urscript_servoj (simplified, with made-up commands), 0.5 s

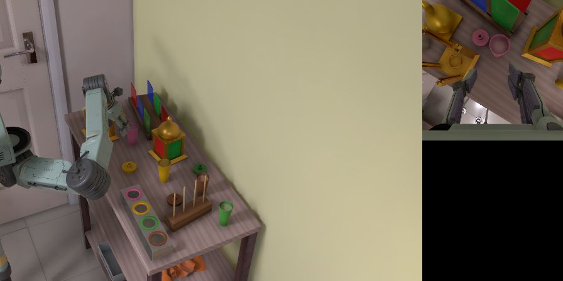R joints 67 109 -60 130 -70 81 40, 604 76 125, 33 20 -93, 52 -86 0, 60. Torso joints 574. Base. Camera 117 -1295 1288, 42 64 -64, 87 -49 8
servoj([1.1773, 1.9104, -1.0396, 2.2768, -1.2142, 1.4185, 0.6946])
rq_move(128)
set_torso([0.574])
set_base([0.000, 0.000, 0.0000])

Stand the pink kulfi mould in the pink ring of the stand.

servoj([1.0705, 1.9020, -1.0863, 2.2055, -1.3014, 1.4714, 0.8302])
set_base([0.000, 0.000, -0.0001])
